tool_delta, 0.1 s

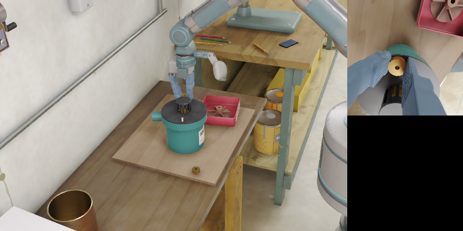R -2 846 1393, 1 100 0, 94 -1 -33, 24. Base. Camera 1017, -4 55 83, 100 6 0

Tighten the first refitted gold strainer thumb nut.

R494497500501500558476 B500500500
